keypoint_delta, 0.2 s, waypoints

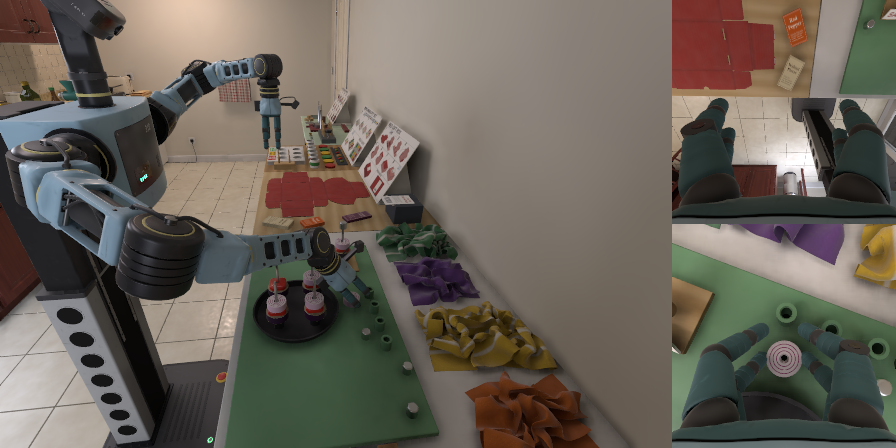R 63 543 634, 50 82 28, 50 0 -87, 29, tips 19 -23 131, 19 22 131, -19 26 131, -19 -26 132. L -204 274 1074, 0 100 0, 14 0 -99, 112, tips 19 66 131, 19 -66 131, -19 -66 131, -19 66 131. Base. Camera 1444, 1 48 88, 100 -2 0

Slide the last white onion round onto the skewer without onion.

R501462499497499507502500500t500499500i500501500m500496500r500504500 L500500500 B500500500
